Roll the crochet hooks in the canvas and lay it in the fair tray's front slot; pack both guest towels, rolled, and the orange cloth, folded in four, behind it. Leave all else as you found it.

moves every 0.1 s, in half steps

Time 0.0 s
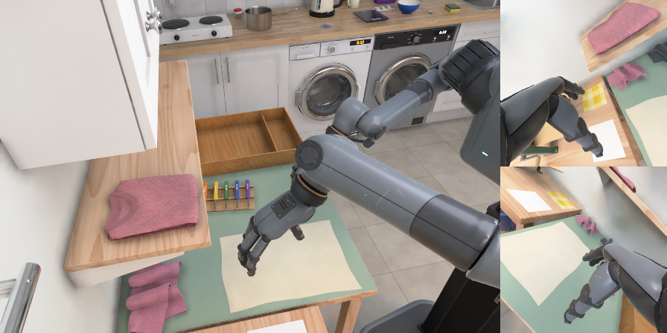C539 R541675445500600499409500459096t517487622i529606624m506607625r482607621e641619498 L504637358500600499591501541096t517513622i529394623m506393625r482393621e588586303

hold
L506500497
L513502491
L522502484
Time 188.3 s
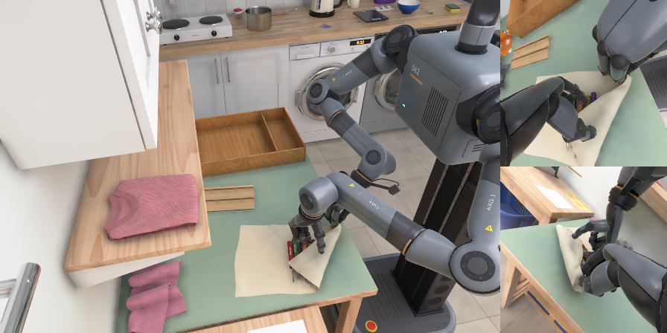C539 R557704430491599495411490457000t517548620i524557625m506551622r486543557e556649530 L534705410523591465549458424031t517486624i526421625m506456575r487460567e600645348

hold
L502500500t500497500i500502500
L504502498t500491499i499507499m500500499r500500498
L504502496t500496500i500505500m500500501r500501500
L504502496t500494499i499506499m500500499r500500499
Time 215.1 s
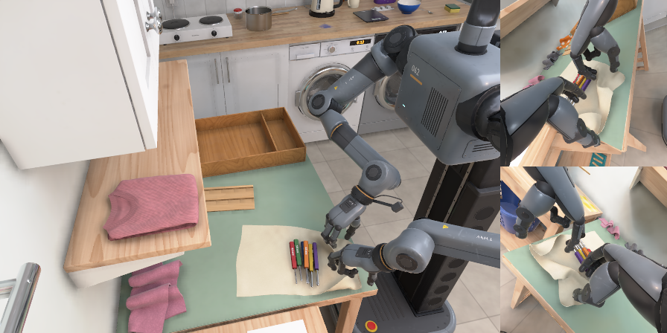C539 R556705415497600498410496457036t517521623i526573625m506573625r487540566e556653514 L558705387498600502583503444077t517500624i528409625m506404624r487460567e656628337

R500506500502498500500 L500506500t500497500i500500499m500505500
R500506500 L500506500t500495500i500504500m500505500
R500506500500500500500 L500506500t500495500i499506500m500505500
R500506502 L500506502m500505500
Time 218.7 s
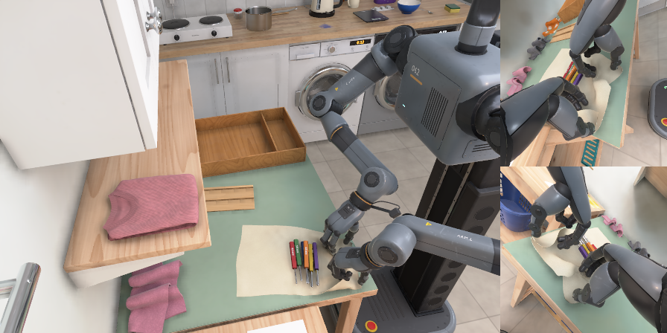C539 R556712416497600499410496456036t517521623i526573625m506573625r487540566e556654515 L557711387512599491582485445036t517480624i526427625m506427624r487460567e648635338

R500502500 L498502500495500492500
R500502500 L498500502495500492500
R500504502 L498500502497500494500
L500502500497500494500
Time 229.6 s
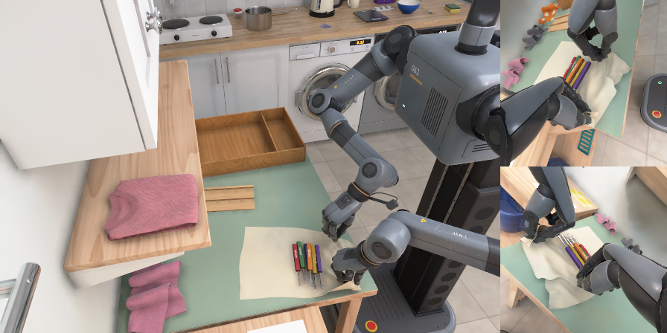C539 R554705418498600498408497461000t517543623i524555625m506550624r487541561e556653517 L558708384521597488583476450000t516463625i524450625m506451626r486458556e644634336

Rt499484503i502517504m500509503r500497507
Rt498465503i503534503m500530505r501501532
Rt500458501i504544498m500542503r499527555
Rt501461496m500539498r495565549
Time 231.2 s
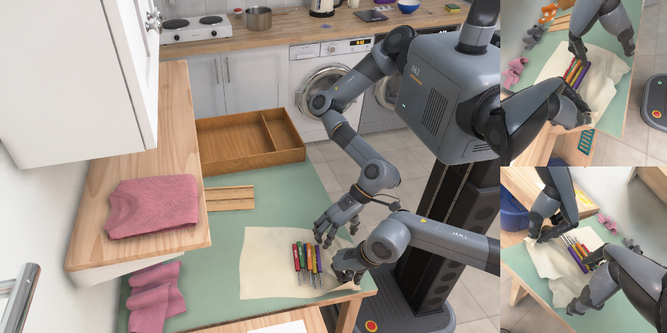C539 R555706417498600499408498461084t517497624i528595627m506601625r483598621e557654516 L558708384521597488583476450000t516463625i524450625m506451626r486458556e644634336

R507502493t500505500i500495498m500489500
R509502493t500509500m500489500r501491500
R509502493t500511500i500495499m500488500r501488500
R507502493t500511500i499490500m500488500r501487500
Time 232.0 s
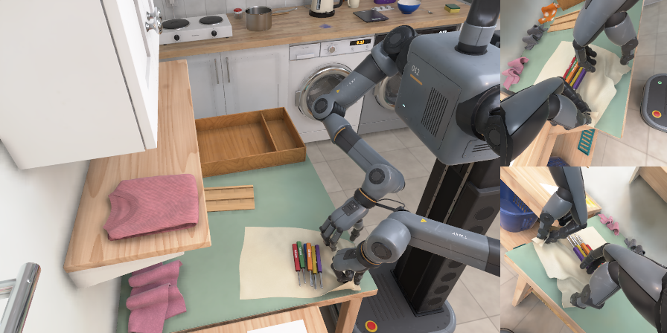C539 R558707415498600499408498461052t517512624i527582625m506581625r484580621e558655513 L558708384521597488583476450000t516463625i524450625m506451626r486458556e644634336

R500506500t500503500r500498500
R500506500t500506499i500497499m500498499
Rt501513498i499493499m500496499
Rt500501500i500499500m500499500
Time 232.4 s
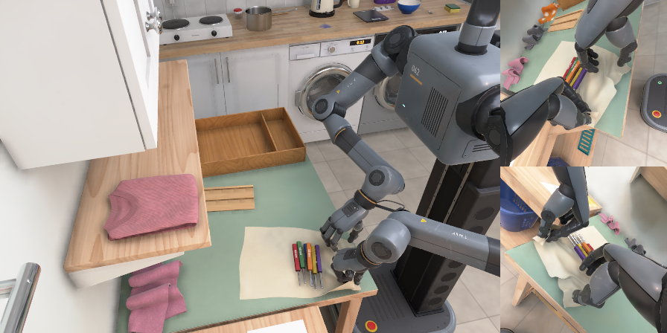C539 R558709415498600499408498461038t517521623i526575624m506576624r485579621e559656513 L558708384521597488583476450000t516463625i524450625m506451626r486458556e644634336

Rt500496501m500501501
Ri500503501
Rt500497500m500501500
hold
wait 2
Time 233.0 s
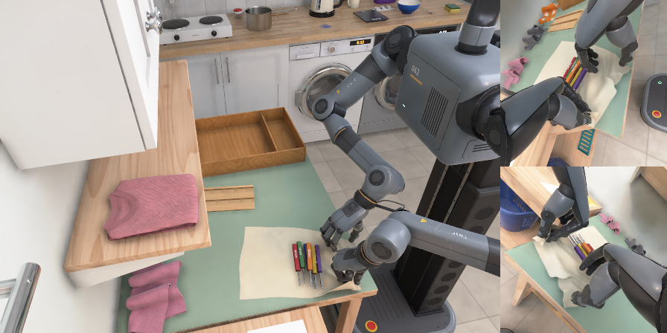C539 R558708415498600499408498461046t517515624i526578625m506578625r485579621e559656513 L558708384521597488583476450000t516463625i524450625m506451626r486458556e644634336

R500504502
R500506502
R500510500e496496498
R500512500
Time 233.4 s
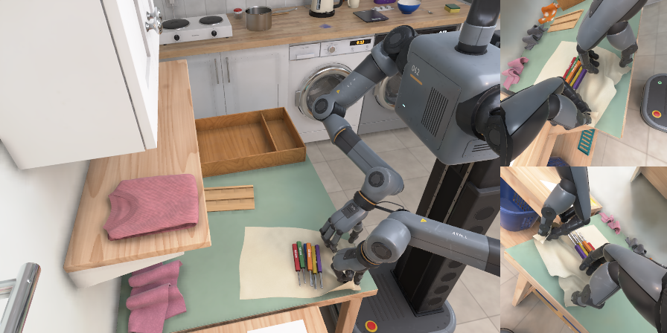C539 R558710415498600499408498461046t517515624i526578625m506578625r485579621e558655513 L558708384521597488583476450000t516463625i524450625m506451626r486458556e644634336

R500512500
R500512500
R500510500
R500506500
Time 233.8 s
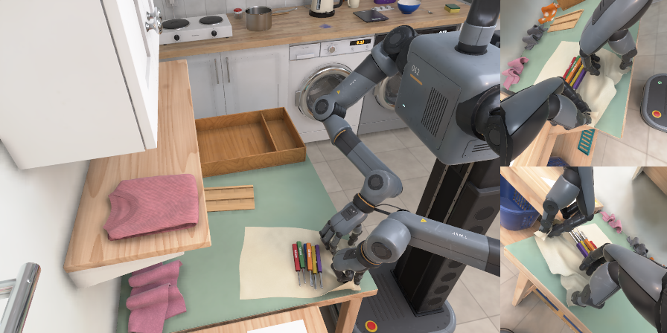C539 R558713415498600499408498461046t517515624i526578625m506578625r485579621e559656512 L558708384521597488583476450000t516463625i524450625m506451626r486458556e644634336

hold
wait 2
R500502500
R500504500
R502506500
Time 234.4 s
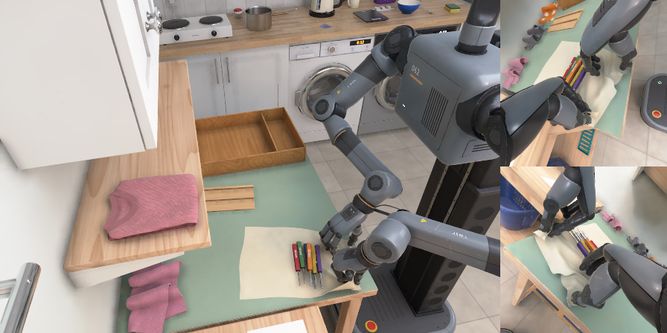C539 R558713415498600499408498461046t517515624i526578625m506578625r485579621e559656512 L558708384521597488583476450000t516463625i524450625m506451626r486458556e644634336

R500506500
R500506500
R500508500
hold
hold
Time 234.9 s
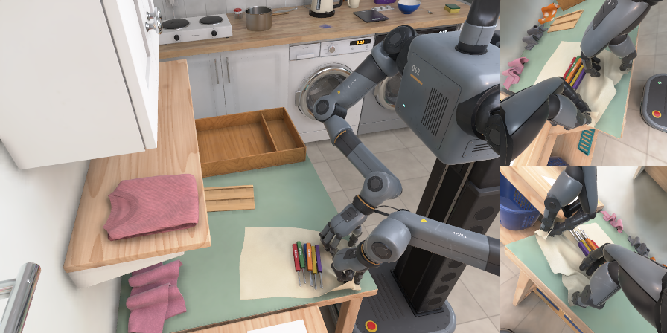C539 R558714415498600499408498461046t516515623i526578625m506578625r485579621e559656512 L558708384521597488583476450000t516463625i524450625m506451626r486458556e644634336

Rt501501500
hold
R500506502
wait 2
Rt501503500i500498499m500499499r500495500
R498506500t501509499i500494499m500497499r501493500
R496506500t502519497i499489498m500495499
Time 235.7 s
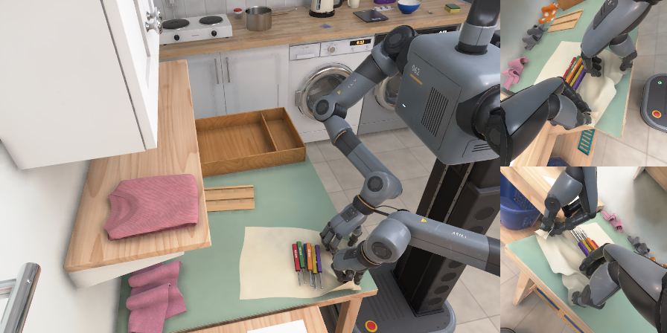C539 R558714415498600499408498461044t516516623i526576625m506577624r485576621e559656512 L558708384521597488583476450000t516463625i524450625m506451626r486458556e644634336

Rt503529493i499484497m500492499r500496500
R496506500t503530490i499483496m500489498r500496500
R498504498t501517494m500491498r501494500
R498502498t500503501i500495500m500494500r501493500
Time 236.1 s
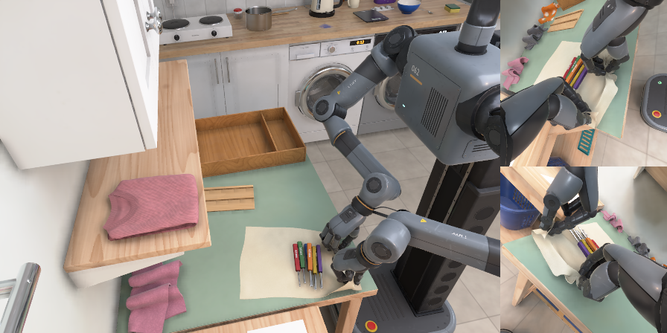C539 R557715414498600499408498461000t519546616i525560621m506565622r485569621e559656512 L558708384521597488583476450000t516463625i524450625m506450626r486458556e644634336

R498502500t499495504i500499501r501494500
R498504500t499494504i500500501m500499501
R498506500t499490503i500504501m500502501r500501500
R498506500t499487504i501507502m500503502r500503500
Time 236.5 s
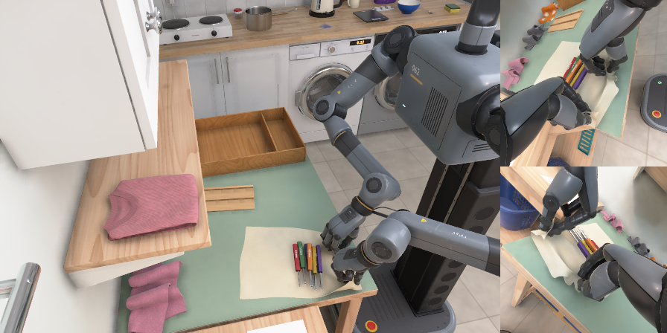C539 R557715414497600499408497461003t518541620i525559622m506563623r486563621e559656512 L558708384521597488583476450000t516463625i524450625m506450626r486458556e644634336

R498506500t499486504i501508503m500504502r500504500
R498508500i500505502m500501501r500501500
R498508500t499489503m500500501r500499500
Rt500495501i500501500m500500501r500495500
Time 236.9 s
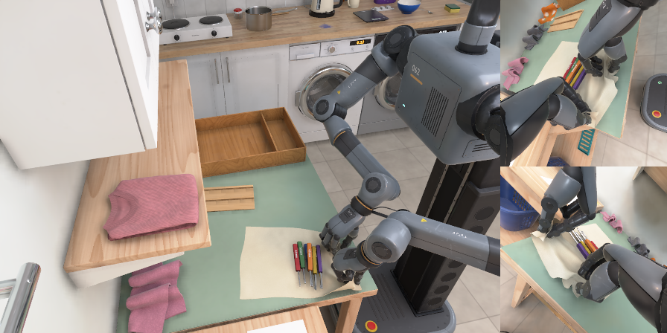C539 R556714414497600499408497461014t517534622i525565625m506565624r486566621e559656512 L558708384521597488583476450000t516463625i524450625m506451626r486458556e644634336

R498508502t500504499i500496499m500498499r501494500
R498508502t502515495i499489497m500495498
R496506500t503526489i499483494m500492496
Rt504528486i499484493m500492496
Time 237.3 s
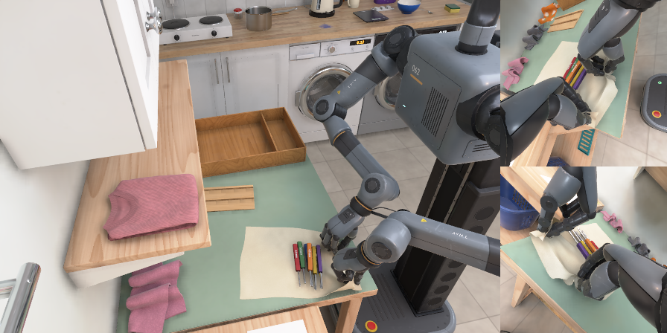C539 R556715414498600499408498461000t518543619i525558622m506561623r486560621e559656512 L558708384521597488583476450000t516463625i524450625m506451626r486458556e644634336

Rt503523488i499486494m500493497r500499500
R498504500m500495499r500498500
R496504498t504522488i499484494m500494499
R496506498t504523488r500498500
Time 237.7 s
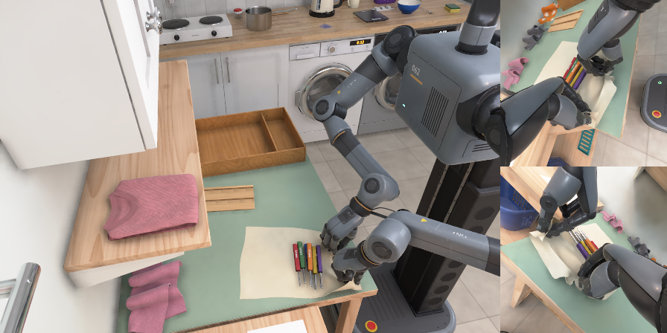C539 R555715414498600499408497461000t518546619i525558623m506558622r486558621e559656512 L558708384521597488583476450000t516463625i524450625m506451626r486458556e644634336

R496506498i499483494m500493498r500498500
Rt504524487i499482493r500498500
Rt504525487m500492497r500498500
Ri498482492r500498500
R498506500t504526486r500498500
Ri498481492m500492496
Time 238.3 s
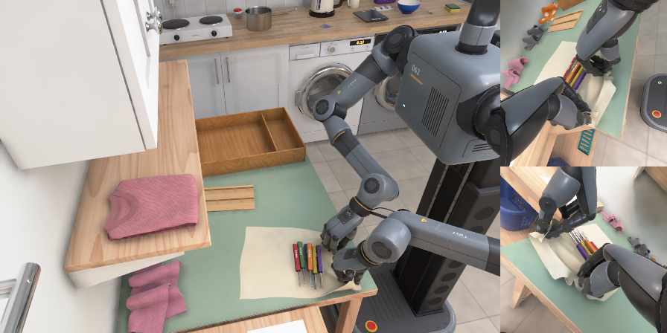C539 R555714413497600499408497461000t518546620i524558623m506557623r487555621e559656512 L558708384521597488583476450000t516463625i524450625m506451626r486458556e644634336

hold
Rm500491496r500499500
R498506500t504526485
hold
Rt504527485i498480491
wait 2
R498502502m500491496r500499500 L498500498
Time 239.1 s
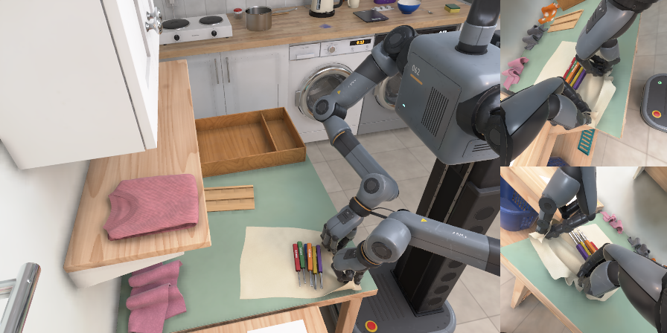C539 R555714413498600499408497461000t518546620i524557624m506557623r487554621e559656512 L558708384521597488583476450000t516463625i524450625m506451626r486458556e644634336

R498500502 L498498498
R496496502 L498498498500498500500
R498492504 L498496498
R498488504502500498500 L498496498498496500500
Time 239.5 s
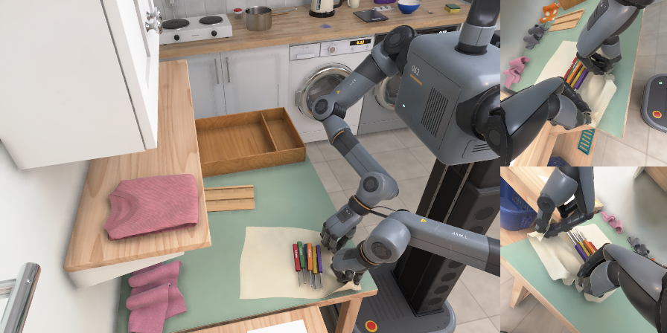C539 R555713414498600499408498461000t517546620i524558624m506556623r487553621e559656512 L557707384521597488583476451000t516463625i524450625m506450626r486458556e644634336

R498484504m500491496 L496494496498496500500
R497482506502500498500 L496494496500496500500
R495484507502500496500i498479491 L495494494500496500500
R495488509502504496500 L493494495498496500500
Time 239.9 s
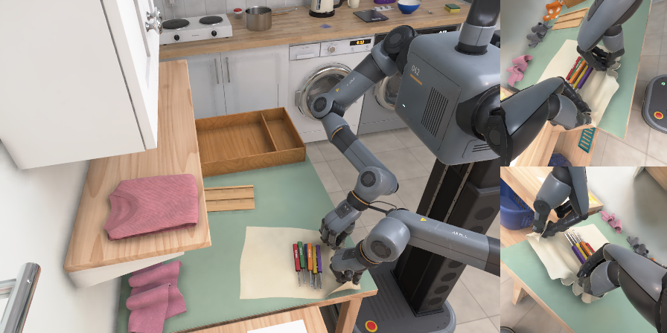C539 R554709415501600501408501461000t517546620i524557624m506555623r487553621e558655513 L556706383522597489585476453000t516463625i524450625m506450626r486458556e644634336

R495490511502506496500t505527485r500499500 L493494495498496500500
R493492511501508494500m500492496 L493494495500494498500
R493496513503508494500 L493494493
R492498515503508494500t505527484i498478490 L493496491498496498500
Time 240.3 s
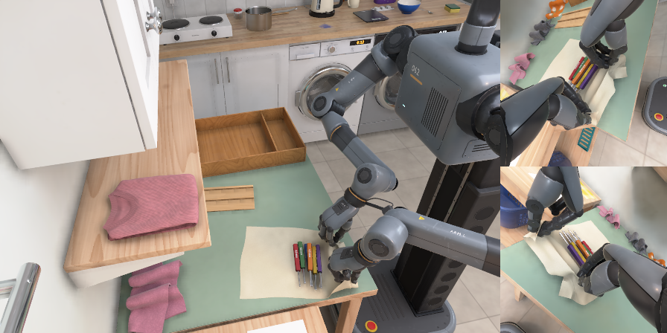C539 R553708417505600501406505466000t517546621i524558624m506555623r487552621e558655514 L555705383523597490586475456000t516463625i524450625m506449626r486458556e643634336

R492498517503508494500t505528484m500492496 L493496489496494498500
R492498519504508496500 L493496489496494500500
R492498519504508496500m500492496 L493494487496494500500
R492498521503508494500r500499500e495494511 L492494485496494498500
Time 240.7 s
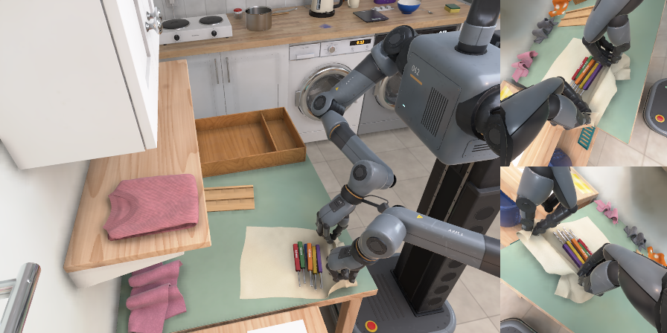C539 R552706418509600501405509471000t518547621i525559625m506554623r487552621e558655515 L553703383524597491588475459000t515462625i524450625m506446628r486458556e642635336

R490500523505508493500 L492496483496494498500
R488500523506508495500m500492496 L492496481496494498500
R491500525506508495500i498475489 L492496479494494499500
R495496515501506494500m500495498 L495496492
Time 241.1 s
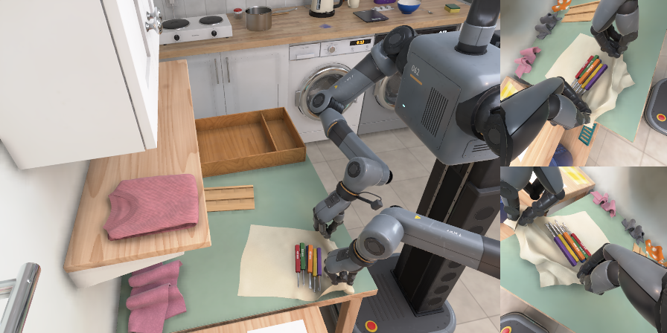C539 R550706422514599503404514477000t517552619i524557625m506551621r487551621e558654517 L552702380525596490589473463000t514461624i524451625m506449627r486458556e641634336

R495496509502506496500i498478490 L496496496498496500500
R496496504502504498500m500494498 L496496498
hold
hold
Ri498477489
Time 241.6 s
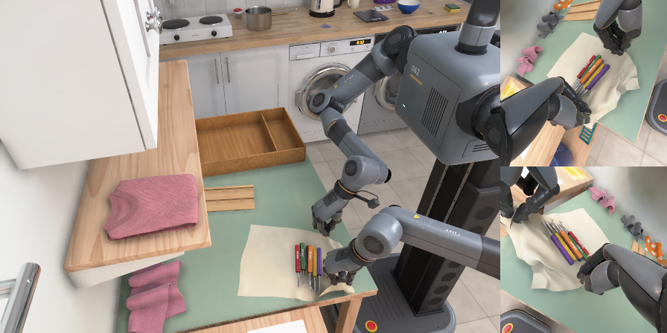C539 R549705423515599503403516479000t517552619i524557625m506551622r487551621e558654518 L551702380525596490589473464000t514461624i524451625m506449627r486458556e640635336

R502498498500500502500t503517490i498481492m500496499r500501500
R502498498498500504500t501501498i499491497m500502501r500504500
R502498496498498504500t499487503i500501500m500506503r499506500
R503498494498498504500t499480503i501507501m500511503r499509500
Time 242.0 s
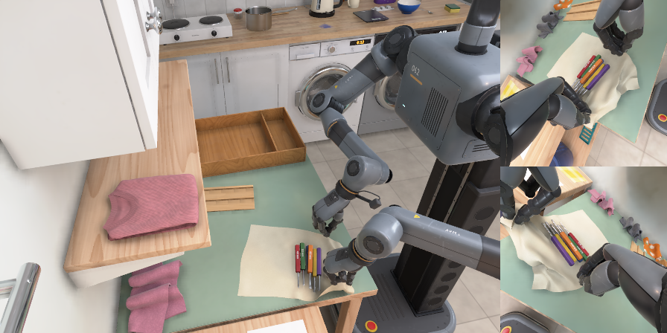C539 R549705423513599503403514479000t517548619i524557625m506552623r487554621e558654517 L551702380525596490589473464000t514461624i524451625m506449627r486458556e640635336

R503494494499500506500t498485503i500504501m500508503r500504500
R503494494499500508500t499486502i501507501m500509501r499507500
R503494492499498508500t500495501i500502500m500503500r500503500
R505496489497498508500t500492500i501507499m500507499r499508500
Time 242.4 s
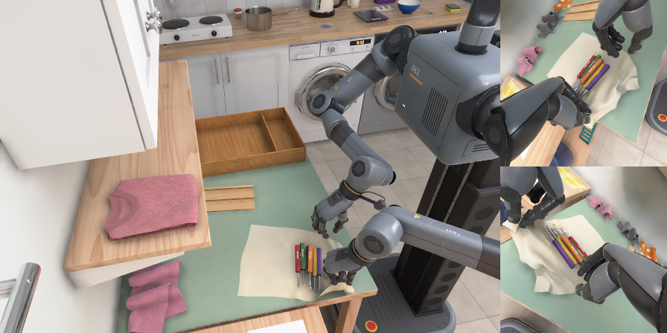C539 R550704421508600502403508478017t516530623i525564626m506563625r486562621e558654516 L551702380525596490589473464000t514461624i524451625m506449627r486458556e640635336

R505496489497498508500t501498500i500502499m500502499r500502500
R505496491499498508500t501494501i501506500m500506500r499507500
R505496491499498508500t500497501i500503500m500503500r500503500
R505498489497498508500t500493501i501507500m500508500r499508500
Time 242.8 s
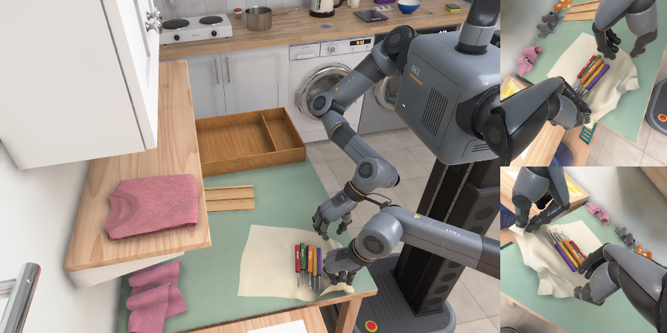C539 R551703419501600500403502476027t517525623i526569625m506569625r485569621e558655514 L551702380525596490589473464000t514461624i524451625m506449627r486458556e640635336

R503500488497498508500t500494500i501506499r499507500
R505502485499498508500m500505500
R505502485499498508500i500502500r500502500
R505504487497500508500
